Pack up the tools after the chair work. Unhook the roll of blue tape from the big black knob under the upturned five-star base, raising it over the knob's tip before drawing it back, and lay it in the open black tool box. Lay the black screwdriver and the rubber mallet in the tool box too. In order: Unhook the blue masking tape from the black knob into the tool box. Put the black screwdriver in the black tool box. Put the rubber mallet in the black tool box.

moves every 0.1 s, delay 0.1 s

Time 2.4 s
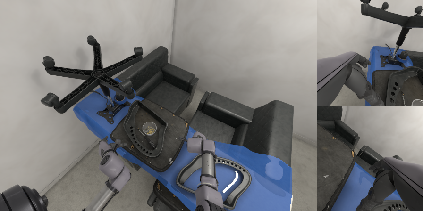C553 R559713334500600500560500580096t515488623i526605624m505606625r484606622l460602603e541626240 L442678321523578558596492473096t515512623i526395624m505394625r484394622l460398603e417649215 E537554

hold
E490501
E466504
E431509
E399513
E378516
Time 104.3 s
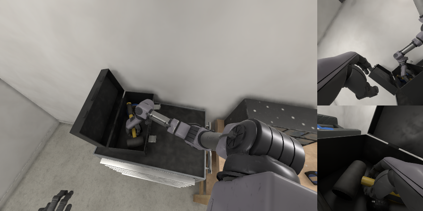C556 R463705331507594466402500480020t515529624i522567625m505561625r488542556l472540551e546648305 L427635246497564577486576436043t515482624i523424625m505424625r489460566l473462559e485652152 E437557

Ri500502500r500499506l500499505
Rt500499500i500498500r500500505l500500504
R500499500
R500495500
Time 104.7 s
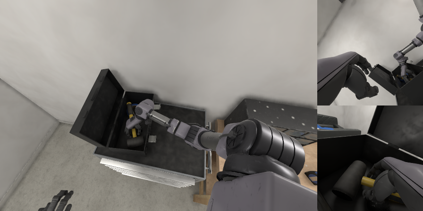C556 R463705331507594466402500480036t515522624i523573625m505572625r489540564l473538558e546648305 L427635246497564577486576436043t515482624i523424625m505424625r489460566l473462559e485652152 E437557

R500490500
R500483500
R500476500
R500470501
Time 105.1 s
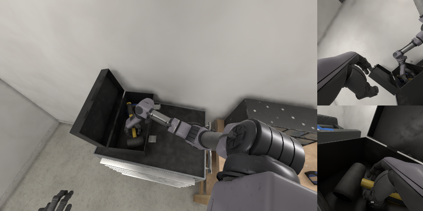C556 R463701331507594466402500480036t515521624i523573625m505572625r489540566l473538559e547648306 L427635246497564577486576436043t515482624i523424625m505424625r489460566l473462559e485652152 E437557

R501468501
R501465501
R502462501
R502459501
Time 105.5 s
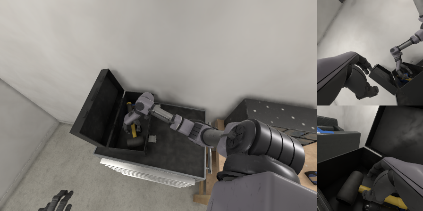C556 R464688331507594467402500480036t515521624i523573625m505572625r489540566l473538559e550647309 L427635246497564577486576436043t515482624i523424625m505424625r489460566l473462559e485652152 E437557

R502456500499500501500
R500456497498499502500
R497459489496499503500
R491463475492499506500
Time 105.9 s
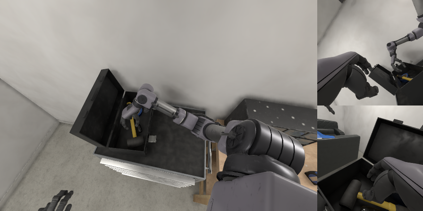C556 R464671331506594466402498480036t515521624i523573625m505572625r489540566l473538559e554643316 L427635246497564577486576436043t515482624i523424625m505424625r489460566l473462559e485652152 E437557

R487467463488499509500
R486469454486498512500
R487469451484498512500
R490468452483498512500
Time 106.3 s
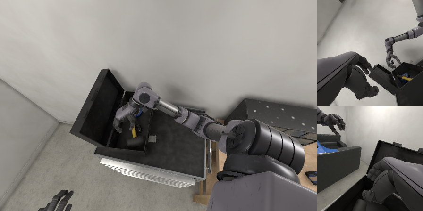C556 R459656317496588453404484479036t515521624i523573625m505572625r489540566l473538559e555644315 L427635246497564577486576436043t515482624i523424625m505424625r489460566l473462559e485652152 E437557

R492465453483498511500
R496464455483497510500
R498467460485497509500
R500475471488498507500
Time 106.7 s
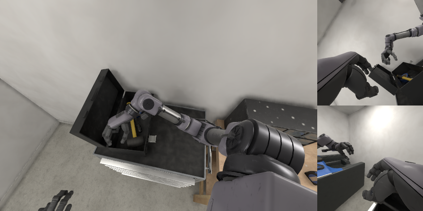C556 R456642297485574434408465482036t515521624i523573625m505572625r489540566l473538559e555647309 L427635246497564577486576436043t515482624i523424625m505424625r489460566l473462559e485652152 E437557

R500484481492499505500
R500492492
R500497498
hold
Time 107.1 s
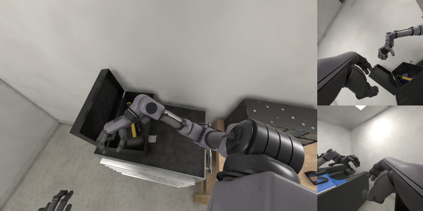C556 R455634288481564426411456485036t515521624i523573625m505572625r489540566l473538559e555649305 L427635246497564577486576436043t515482624i523424625m505424625r489460566l473462559e485652152 E437557

hold
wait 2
R500501500
hold
hold
